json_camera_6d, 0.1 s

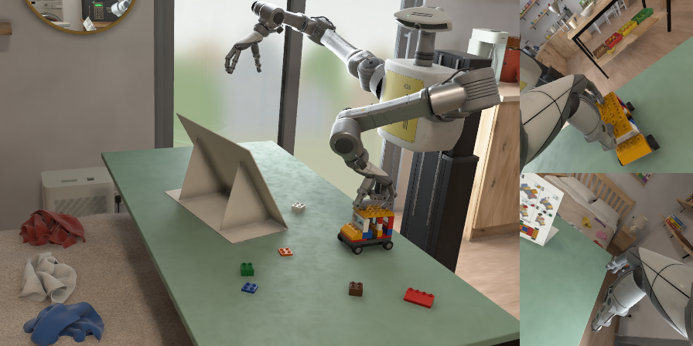R -56 -397 2288, -6 94 34, -92 8 -38, 104, tips 9 -10 133, 25 112 135, 6 113 135, -11 113 131. L 311 100 1639, -8 94 33, -93 5 -37, 28, tips 15 -22 119, 17 -85 123, 7 -47 80, -11 -43 71. Base. Camera 749, 6 -94 -34
{"right": {"position": [-0.056, -0.397, 2.288], "rotation": [0.381, 0.334, -0.862, -0.923, 0.080, -0.377], "gripper": 0.104, "thumb": [0.009, -0.010, 0.133], "index": [0.025, 0.112, 0.135], "middle": [0.006, 0.113, 0.135], "ring": [-0.011, 0.113, 0.131]}, "left": {"position": [0.311, 0.100, 1.639], "rotation": [0.362, 0.340, -0.868, -0.928, 0.048, -0.369], "gripper": 0.028, "thumb": [0.015, -0.022, 0.119], "index": [0.017, -0.085, 0.123], "middle": [0.007, -0.047, 0.080], "ring": [-0.011, -0.043, 0.071]}, "base": [0.000, 0.000, 0.000]}

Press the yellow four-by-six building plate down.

{"right": {"position": [-0.058, -0.394, 2.284], "rotation": [0.381, 0.337, -0.861, -0.923, 0.082, -0.377], "gripper": 0.104, "thumb": [0.009, -0.010, 0.133], "index": [0.025, 0.112, 0.135], "middle": [0.007, 0.113, 0.135], "ring": [-0.011, 0.113, 0.131]}, "left": {"position": [0.309, 0.103, 1.639], "rotation": [0.362, 0.339, -0.868, -0.928, 0.046, -0.369], "gripper": 0.031, "thumb": [0.014, -0.017, 0.125], "index": [0.017, -0.081, 0.123], "middle": [0.007, -0.047, 0.080], "ring": [-0.011, -0.043, 0.071]}, "base": [0.000, 0.000, 0.000]}
